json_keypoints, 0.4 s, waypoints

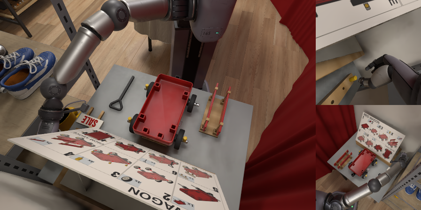R 593 -588 81, 25 -17 -95, 95 -16 28, 14, tips 12 20 104, 13 58 106, 6 37 62, -9 34 55. Base. Camera 785 -275 653, -51 3 -86, 6 100 0
{"arm": {"points": [562.7, -567.2, 195.6, 576.6, -584.9, 76.5, 609.2, -590.4, 86.1], "thumb": [12.2, 20.5, 104.4], "index": [12.5, 58.3, 105.6], "middle": [5.6, 36.8, 62.4], "ring": [-8.7, 33.9, 55.2]}, "base": [0.0, 0.0, 0.000]}

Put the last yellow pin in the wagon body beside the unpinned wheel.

{"arm": {"points": [562.4, -568.2, 154.8, 577.4, -586.6, 36.0, 609.9, -592.3, 45.9], "thumb": [12.4, 20.8, 104.4], "middle": [5.5, 35.9, 61.9], "ring": [-8.7, 33.8, 54.8]}, "base": [0.1, -0.1, 0.000]}
